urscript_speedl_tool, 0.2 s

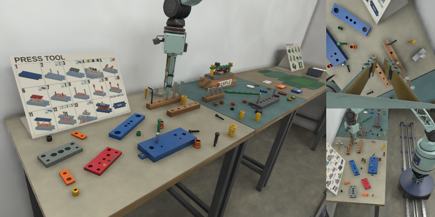R 55 321 927, 0 100 -2, -6 2 100, 28. Base. Camera 1292, 4 42 91, 99 -10 0

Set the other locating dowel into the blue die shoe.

speedl(in_tool([-0.034, 0.231, 0.027, 0.01, -0.01, 0.30]), a=5)
rq_move(215)
set_base([0.000, 0.000, 0.00])
